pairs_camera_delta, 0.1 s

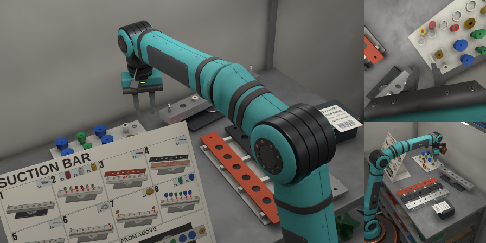R -107 -33 1302, 5 81 58, -99 11 -8, 32. Base. Camera 849, -4 -81 -59

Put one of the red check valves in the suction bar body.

position x=-55 y=+44 z=-29 rotation rx=-0.2 ry=-0.2 rz=+0.3 | base forward=+0 left=+0 turn_left=+0.0
